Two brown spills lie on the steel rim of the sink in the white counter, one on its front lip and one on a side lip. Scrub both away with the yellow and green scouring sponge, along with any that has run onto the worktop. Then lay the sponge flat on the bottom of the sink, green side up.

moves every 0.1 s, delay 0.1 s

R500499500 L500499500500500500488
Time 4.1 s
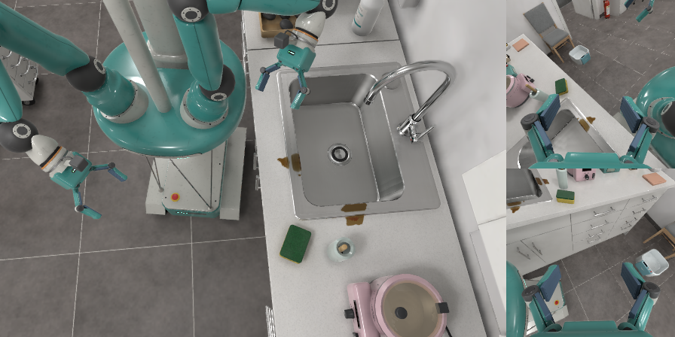C569 R419700308565565462465481408096e352638392 L515679366460557428424525561096e468633397

L502502496
L504508489501499500500
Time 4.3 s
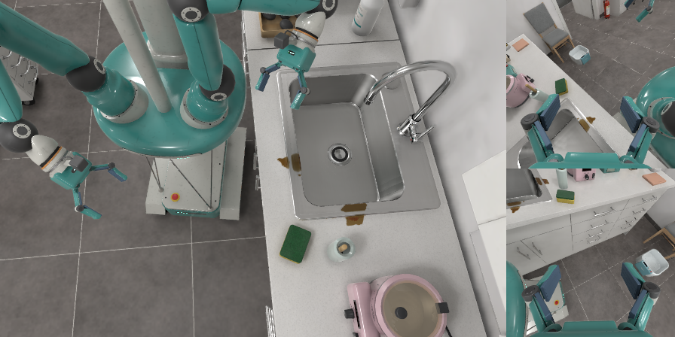C569 R418700308566565462465481408096e352638392 L515680365460557428424525561094e468633397

L507514481502498501500
L510519476503497501500
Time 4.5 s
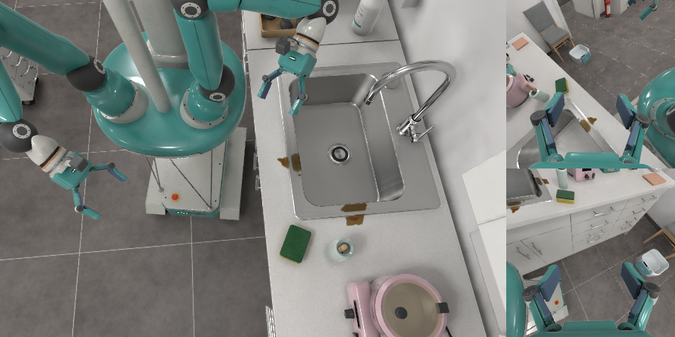C569 R419700308566565462465481408096e352638392 L516682363461557428424524560084e469633399

L512523470504495501500
L514527465505494501500
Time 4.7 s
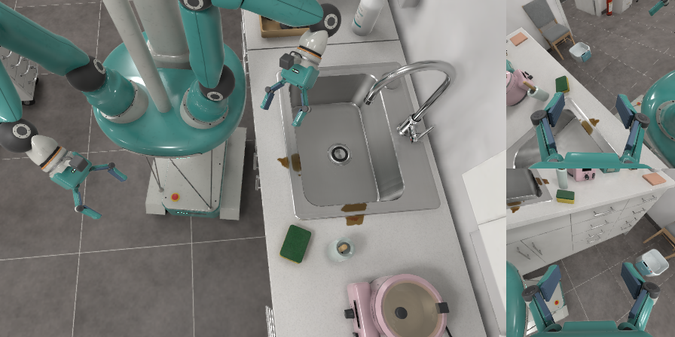C569 R419700308566565462465481408096e352638392 L519688355462559429422521559084e473633407

L515529463506494501500
L515530462506493501500
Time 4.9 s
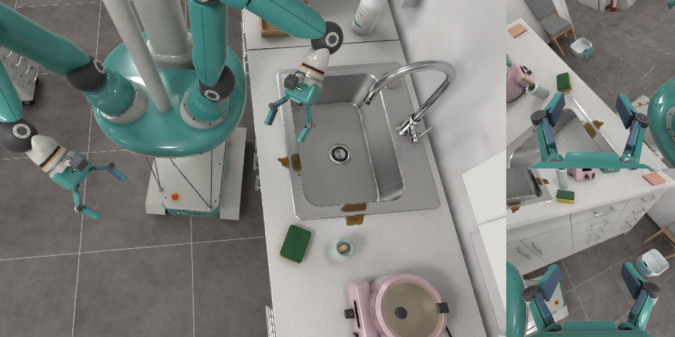C569 R418700308566565462465481408096e352638392 L523695347464562430419517556084e480633410

L515529462506492501500
L515529462507493502500
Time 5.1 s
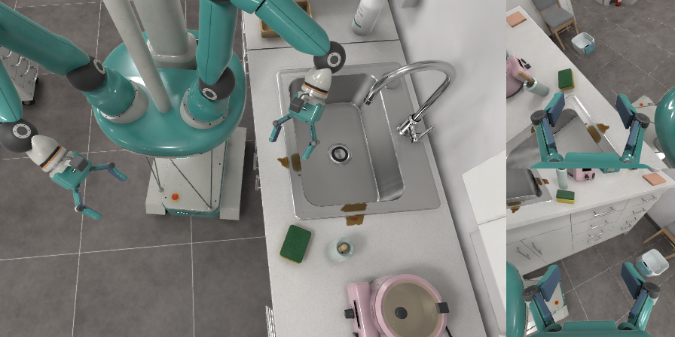C569 R419700308566565462465481408096e352638392 L526701338467565431416513553084e487634410

L516530462507493502500
L516530461506492501500
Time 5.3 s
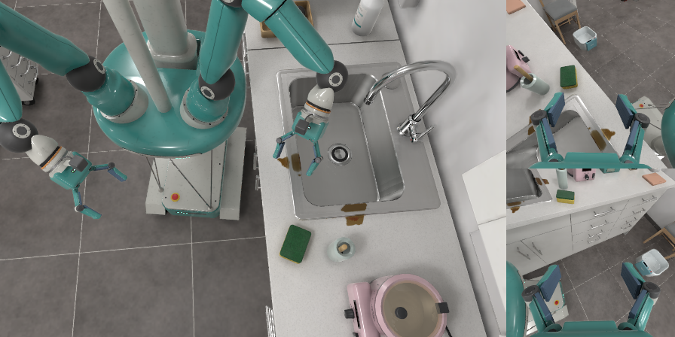C569 R418700308566565462465481408096e352638392 L529708330469568434414509550084e496636407

L516530461506493501500
L515530462506493501500
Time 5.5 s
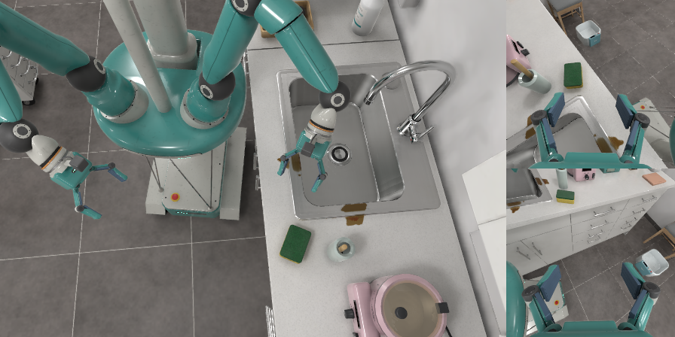C569 R418700308566565462465481408096e352638392 L533715322471571435411506546084e503638402

L514531462505493501500
L511531463505494501500
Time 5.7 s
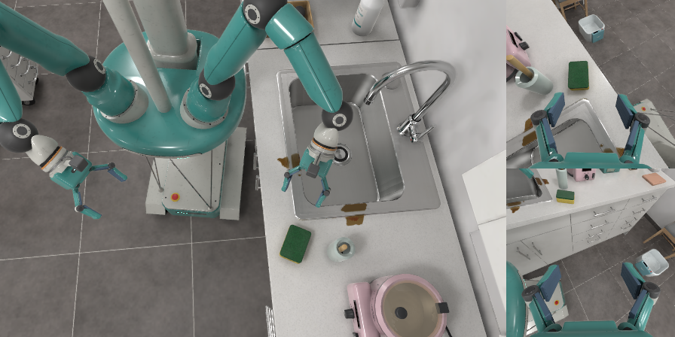C569 R419700308566565462465481408096e352638392 L536722313474573437409503541084e510641395

L507530467504496501500
L503527472502497500500
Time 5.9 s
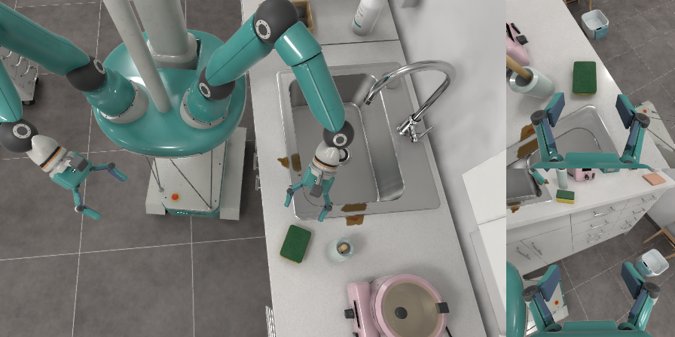C569 R419700308565565462465481408096e352638392 L537729306474575439408500539084e515645388

L500522478501498500500
L498517484
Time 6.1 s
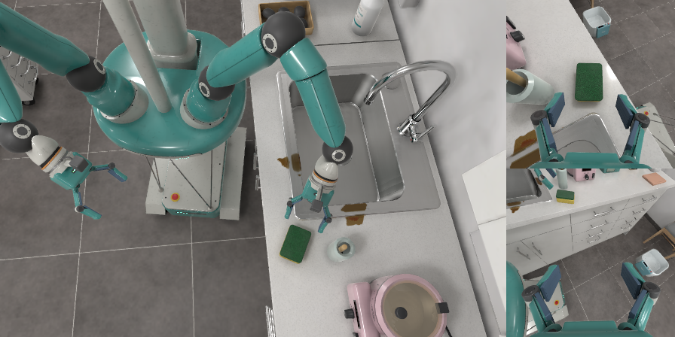C569 R419700308565565462465481408096e352638392 L538733302475576439407500538084e517647386

L498510491
L499503497
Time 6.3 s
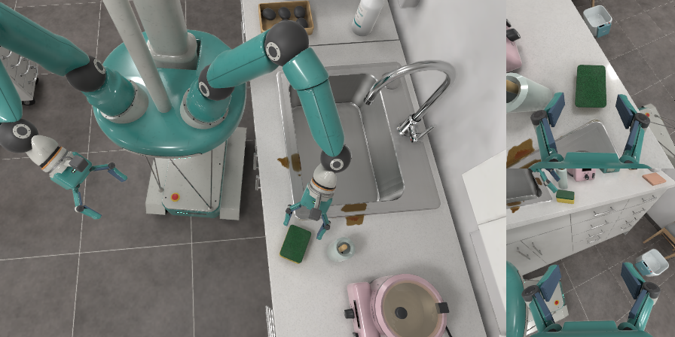C569 R419700308565565462465481408096e352638392 L537737298475576440407500537084e519649381

hold
hold
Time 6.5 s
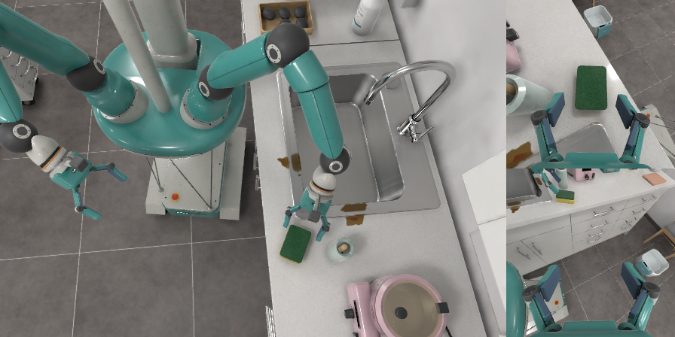C569 R419700308566565462465481408096e352638392 L537737298475576439407500537084e519650381

hold
hold
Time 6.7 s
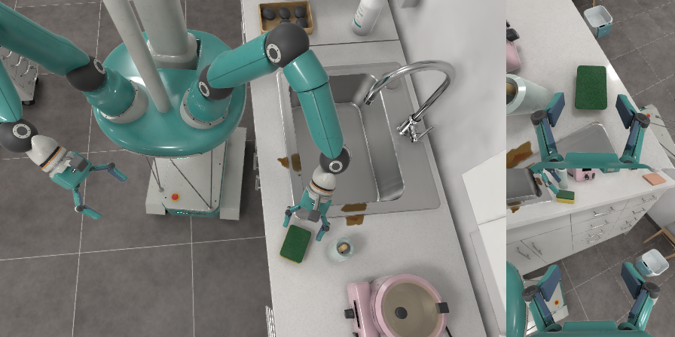C569 R419700308566565462465482408096e352638392 L537737298476576439407500537084e519649381

hold
L500498501
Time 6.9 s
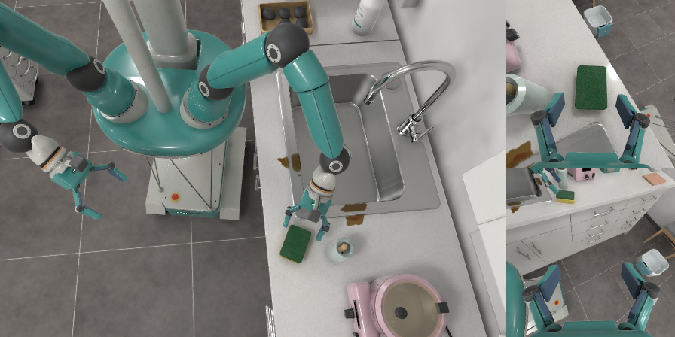C569 R419700308566565462465482408096e352638392 L537737298476576439407500537084e519649381

hold
hold
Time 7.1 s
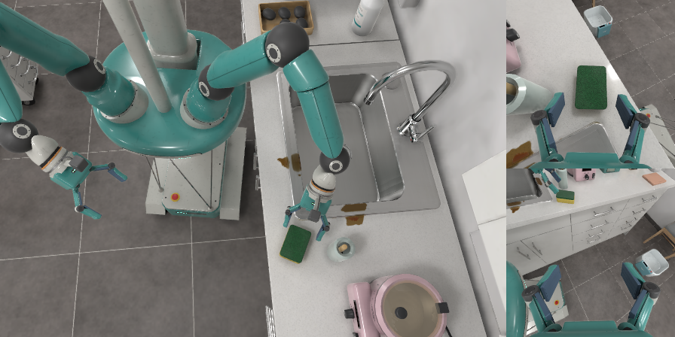C569 R419700308566565462465482408096e352638392 L537737298476576439407500537084e519649381

L499500500
L497505495
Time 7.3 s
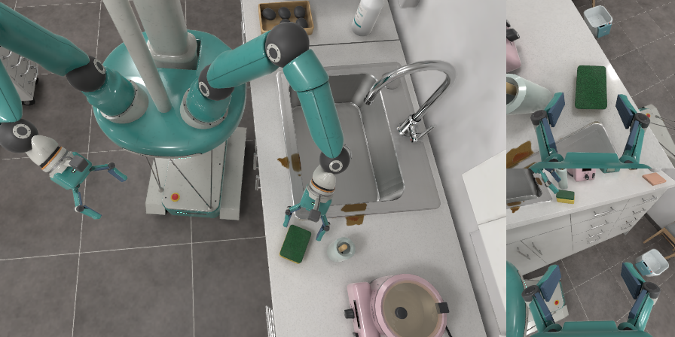C569 R419700308566565462465482408096e352638392 L537737298476576439407500537084e519649381

L495511490
L494514487500499500500
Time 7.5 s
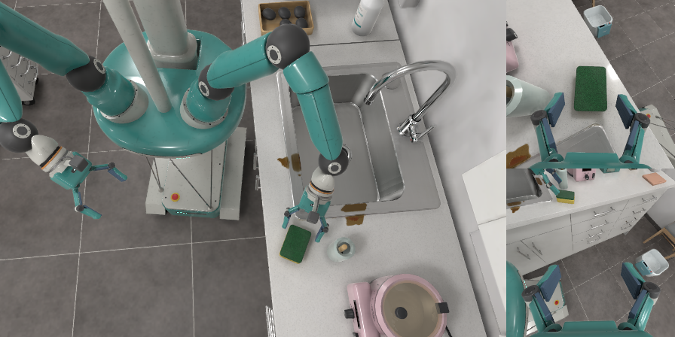C569 R419700308566565462465481408096e352638392 L536739296475576439407500537084e520651379

L494515486500499500492
L494512489
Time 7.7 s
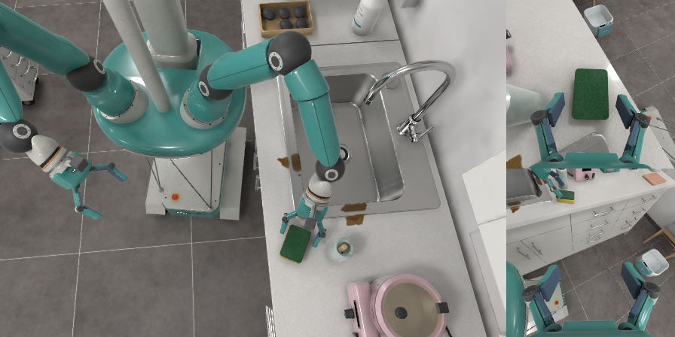C569 R419700308565565462465481408096e352638392 L535743293476576439407500537084e521653376

L496509492
L499504496
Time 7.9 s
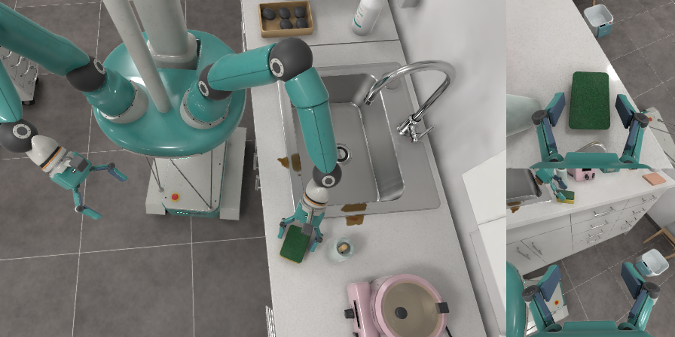C569 R419700308565565462465481408096e352638392 L534745291476576439407500537076e522654374

hold
hold
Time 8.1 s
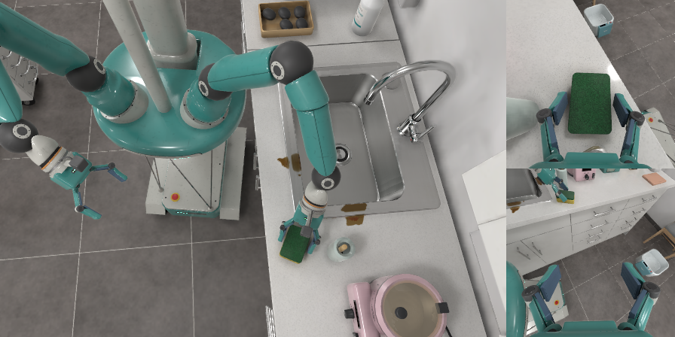C569 R419700308565565462465481408096e352638392 L534746290476576439407500537076e522654374

L500498501500500500462
L500499500
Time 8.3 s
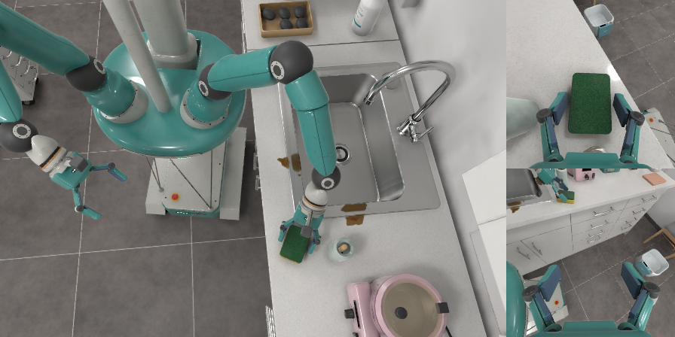C569 R419700308566565462465481408096e352638392 L534746290476576439407500537071e522654374

hold
hold
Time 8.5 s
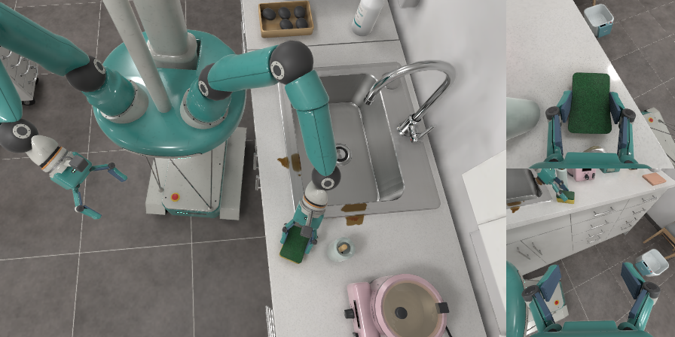C569 R419700308566565462465481408096e352638392 L534746290476576439407500537051e522654374

L499500500
hold
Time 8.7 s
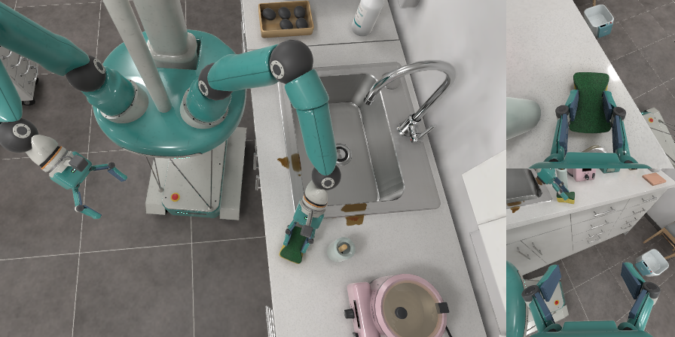C569 R418700308566565462465481408096e352638392 L534745291476576439407500537040e522654374

hold
hold
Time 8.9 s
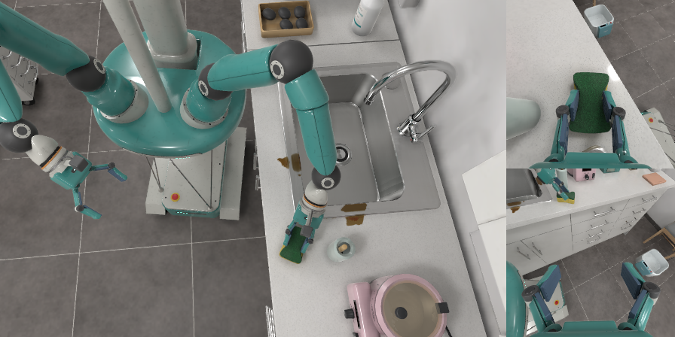C569 R418700308566565462465481408096e352638392 L534745290476576439407500537040e522654374

L500492505
L501483512
